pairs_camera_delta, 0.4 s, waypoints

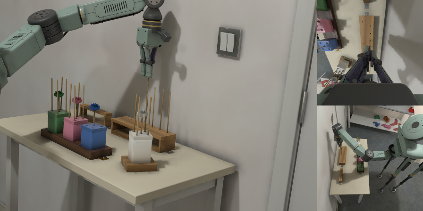R -36 -114 1667, -8 97 23, 71 -11 69, 2. Base. Camera 520, 8 -97 -23

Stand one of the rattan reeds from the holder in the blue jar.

position x=-76 y=-29 z=-136 rotation rx=+0.0 ry=+0.0 rz=+0.1 grip=-2 | base forward=+0 left=+0 turn_left=+0.0
